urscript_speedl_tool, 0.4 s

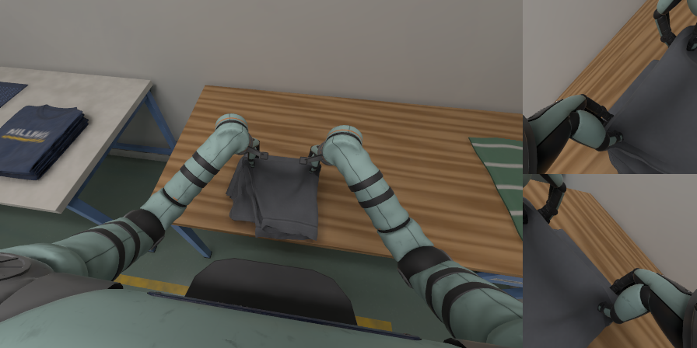R 155 546 373, -7 98 -16, 3 16 99, 2, tips 15 33 103, 18 48 105, 3 48 105. L -27 545 400, 3 98 -18, -26 -16 -95, 6, tips 13 -29 104, 19 -47 106, 2 -47 105. Base. Head 8 55. Camera 1471, 0 84 54, 100 0 0

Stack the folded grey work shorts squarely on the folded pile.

speedl(in_tool([-0.007, 0.062, 0.043, 0.18, 0.00, 0.01]), a=5) # right
rq_move(255) # right
set_thumb([0.000, 0.000, 0.000]) # right
set_index([0.000, 0.000, 0.000]) # right
set_middle([0.000, 0.000, 0.000]) # right
speedl(in_tool([-0.009, -0.062, 0.044, -0.16, 0.00, 0.01]), a=5) # left
rq_move(255) # left
set_thumb([0.000, 0.000, 0.000]) # left
set_index([0.000, 0.000, 0.000]) # left
set_middle([0.000, 0.000, 0.000]) # left
set_base([0.000, 0.000, 0.000])
set_head([0.00, 0.00])
